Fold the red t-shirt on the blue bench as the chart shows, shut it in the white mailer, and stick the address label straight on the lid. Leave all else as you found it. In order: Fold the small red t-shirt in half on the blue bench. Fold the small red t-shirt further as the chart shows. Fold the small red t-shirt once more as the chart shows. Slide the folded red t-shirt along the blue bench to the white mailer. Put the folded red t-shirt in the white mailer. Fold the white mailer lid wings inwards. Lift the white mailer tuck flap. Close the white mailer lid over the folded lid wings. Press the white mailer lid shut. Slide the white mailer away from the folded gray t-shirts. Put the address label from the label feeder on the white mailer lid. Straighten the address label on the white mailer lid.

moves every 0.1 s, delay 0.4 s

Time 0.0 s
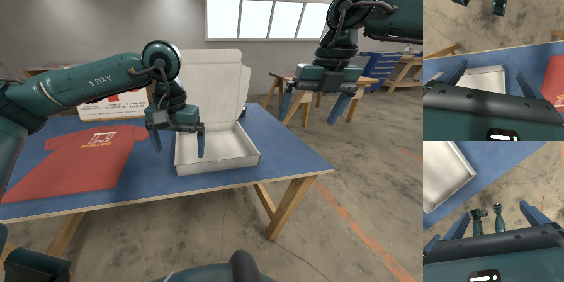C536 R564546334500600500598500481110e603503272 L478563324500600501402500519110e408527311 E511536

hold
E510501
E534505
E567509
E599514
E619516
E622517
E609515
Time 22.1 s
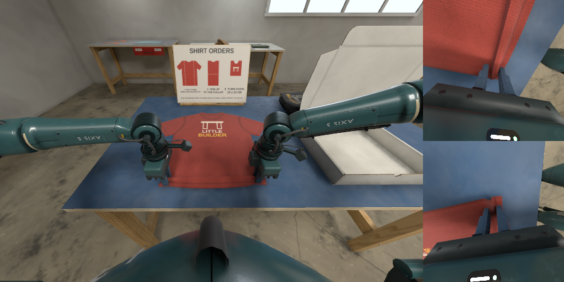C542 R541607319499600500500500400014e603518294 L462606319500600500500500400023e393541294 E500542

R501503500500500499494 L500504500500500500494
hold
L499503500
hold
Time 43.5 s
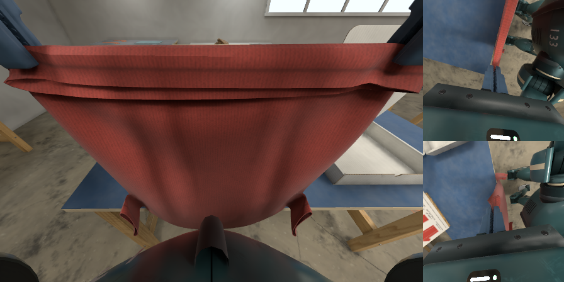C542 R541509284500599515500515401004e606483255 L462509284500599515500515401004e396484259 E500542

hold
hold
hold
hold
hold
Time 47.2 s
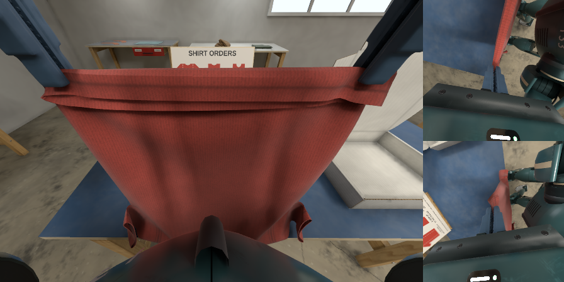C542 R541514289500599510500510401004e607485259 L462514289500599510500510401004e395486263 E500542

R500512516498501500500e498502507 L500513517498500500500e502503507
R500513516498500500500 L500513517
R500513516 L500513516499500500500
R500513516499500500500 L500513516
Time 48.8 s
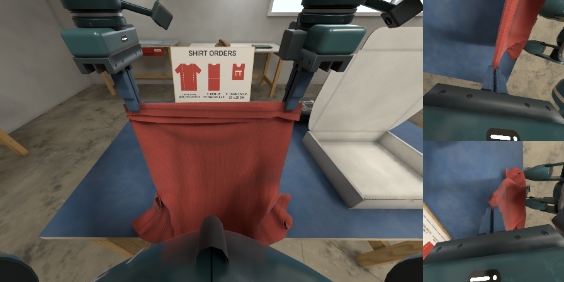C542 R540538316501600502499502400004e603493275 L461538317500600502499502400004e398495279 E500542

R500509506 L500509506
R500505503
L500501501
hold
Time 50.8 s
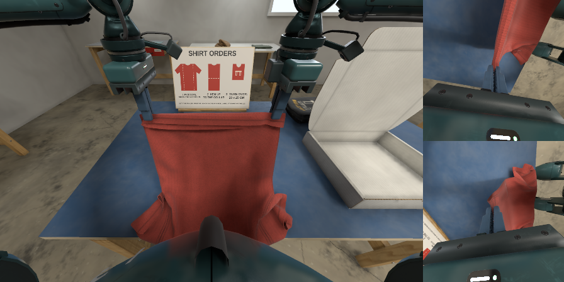C542 R540550326500600500499500400004e602498283 L462549327500600500499500400004e400500286 E500542

R500515515e493503508 L500516516
R500515516e493504508 L500515515
R500515516e494506508 L500515515500500499500
R500516515 L500515516
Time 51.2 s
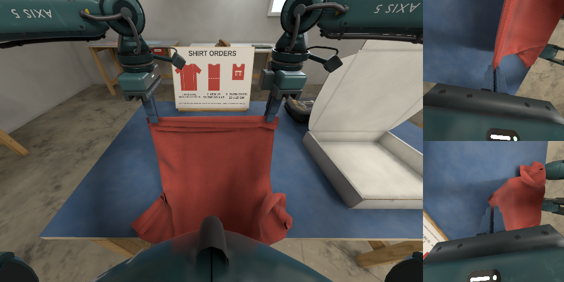C542 R541556333500600500499500400004e600501287 L462556333500600500499500400004e402503289 E500542

R500515515 L500516516
R500515515 L500516515e507505507
R500515515 L500516515
R500516515 L501515515
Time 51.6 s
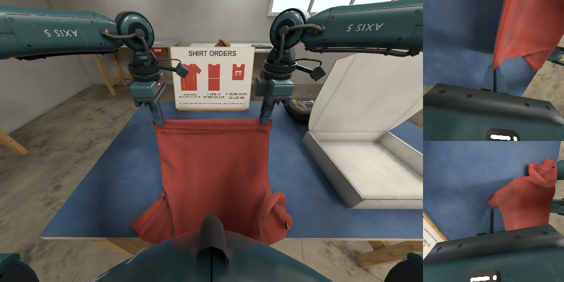C542 R541563340501600500499500400004e597504290 L461563340500600500500500400004e404507293 E500542

R500516516 L500515515
R500516516 L500516515
R500516515 L500516515
R500516515 L500516514
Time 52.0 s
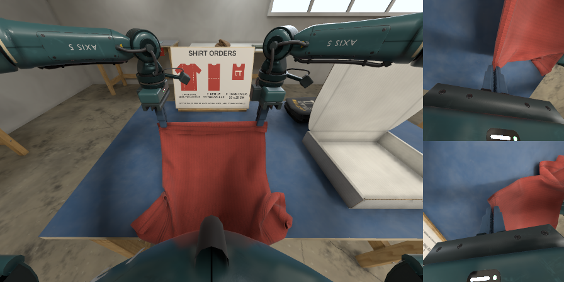C542 R541569346501600500499500400004e594507294 L462569347500600500500500400004e407509296 E500542

R500516515 L500516514
R500516514 L500516515
R500515514 L501516515
R500515515 L501516515
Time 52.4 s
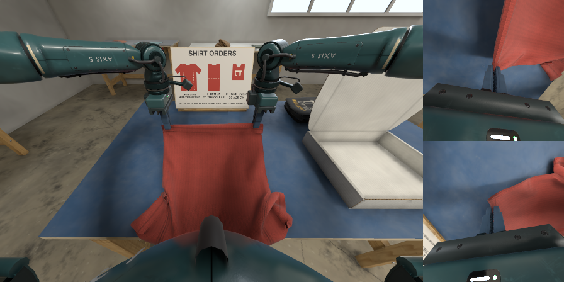C542 R541576353501600500499500400004e591511298 L462576353500600500500500400004e411514300 E500542

R500516515 L500516515
R499516515 L500516515
R500516515 L500516515
R500516515 L501516515
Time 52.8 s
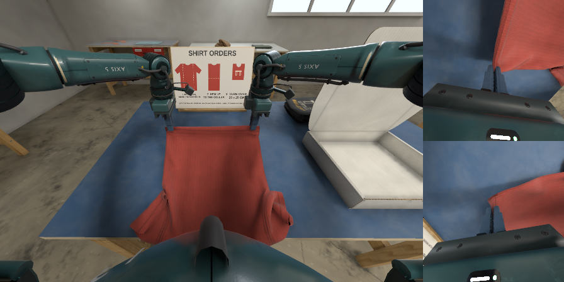C542 R541583359501600500499500400004e588516302 L462583360500600500500500400004e414518304 E500542

R500515515 L500515515
R500514514 L500514514
R500512513 L500512512
R500510511 L501510510
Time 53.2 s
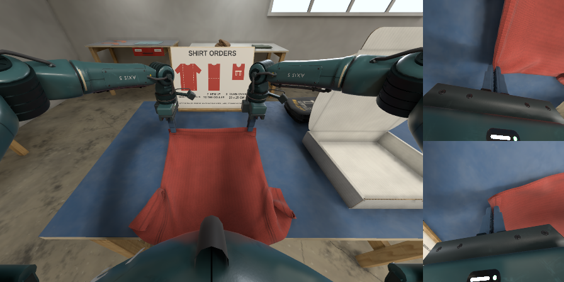C542 R541590365501600500499500400004e583521305 L462590366500600500500500400004e419523307 E500542

R499507508 L501508507
R500504504 L500504504
hold
hold
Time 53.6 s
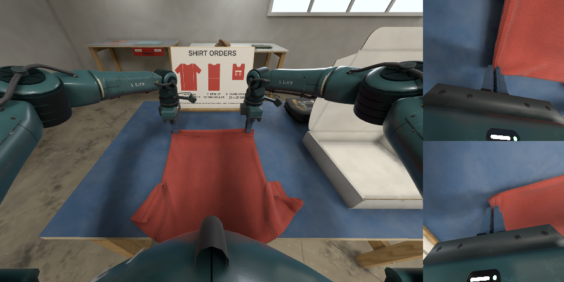C542 R541596372501600500499500400004e578527308 L462596372500600500500500400004e424529309 E500542

hold
hold
hold
hold
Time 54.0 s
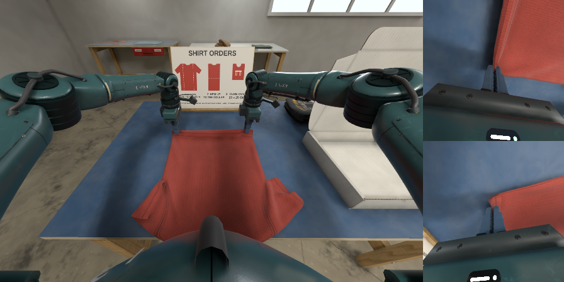C542 R541598374501600500499500400004e576529309 L462598374500600500500500400004e426530310 E500542

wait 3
R500502501 L500502501
R500503502 L500503502
R500504503 L501504503
R500504502 L500504503500501499500
R500504501500500501500 L500504502
R500504502 L500504501500500500500
R500504502 L501504501
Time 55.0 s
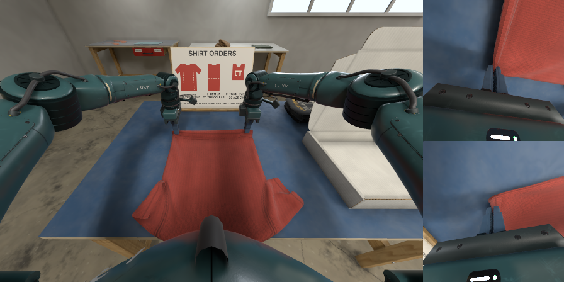C542 R541599374501600500499500400004e575529309 L462599375500600500500500400004e427531310 E500542

R500504501 L500505501
R500504500 L499505501
R500504500 L500504501
R500504501 L500504500
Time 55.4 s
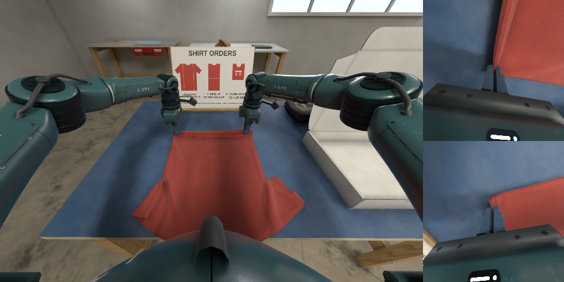C542 R541601375500600500499500400004e575531309 L462601375501600500499500400004e427532311 E500542

R500504501 L500504500
R500505500 L500504500
R500505500 L500505500
R500505500 L500505500
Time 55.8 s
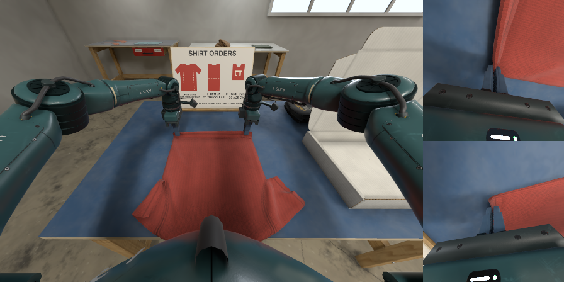C542 R541602375500600500499500400004e574532310 L462603376500600500499500400004e428534311 E500542

R500499500 L500499500
hold
hold
hold
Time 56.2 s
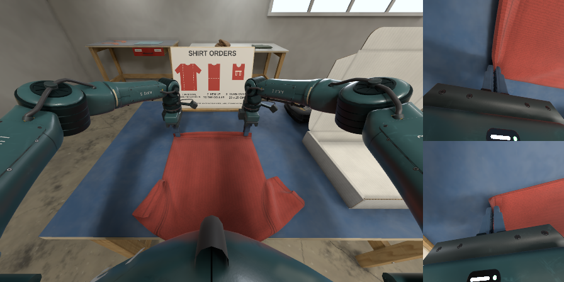C542 R541604375500600500499500400004e574533310 L462604376500600500499500400004e428535311 E500542

hold
hold
R500500502500501500510 L500500502500500500510
R500501504500501500512 L500500504500500500512
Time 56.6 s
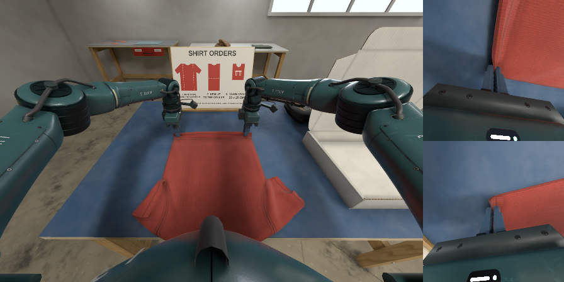C542 R541604375500600500499500400004e574533310 L462604376500600500499500400004e428534311 E500542

R499501505 L500500505
R499500504500499500507 L501500504500500500509
R500500504 L500500504
R501500505500500500508 L500500505501500500508
R500500505 L500500505
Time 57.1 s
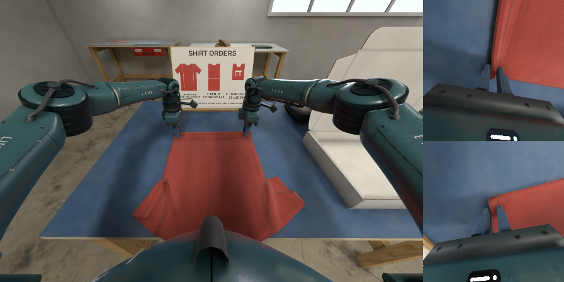C542 R541604376500600500498500400016e573533310 L462604377500600500499500400016e429535311 E500542

R500500505500500500508 L500500505500500500508
R500501505 L501500505
R500501504 L500500505
hold
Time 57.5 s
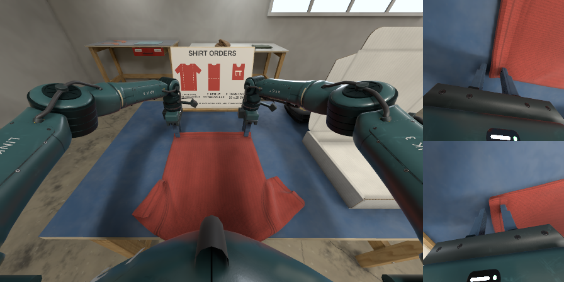C542 R541604378500600500499500400032e571535311 L462604379500600500499500400032e431536312 E500542

R500500501
hold
L500500500
hold
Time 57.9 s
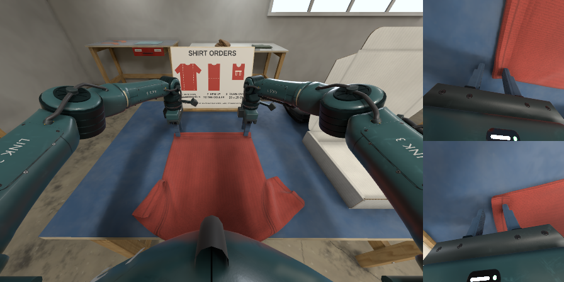C542 R541605380500600500499500400039e568536311 L462604381500600500499500400040e435537312 E500542

R500499502501500500500 L500500502502500500500
R500499505503500500500 L500500505503499500500
R500500507504500499500 L500500507504499500500
R501500508505500499500 L501500508506500500500
R500500509507500500500 L500500509507500500500
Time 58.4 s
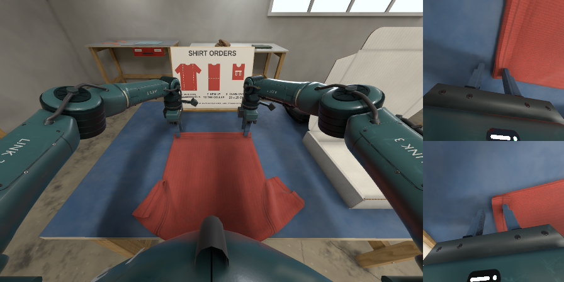C542 R541605380500600500499500400039e567536311 L462604381500600500499500400040e435537312 E500542

R501499510508500500500 L500499509508500500500
R500499509508500500500 L500499509508500500500
R500498509508500500500 L499498509508500500500
R500498509508500500500 L500498509508500500500
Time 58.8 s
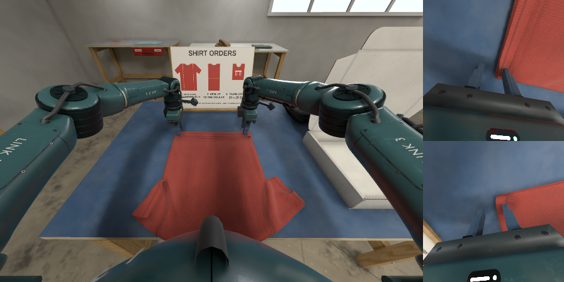C542 R541604383501600507499507400039e568536311 L462604384500600508500508400040e434537312 E500542

R500498509508500500500 L500498509508500500500
R500498509508500501500 L500498509507500500500
R500498509508500500500 L500498509507500500500
R500498509507500500500 L501498509508500500500
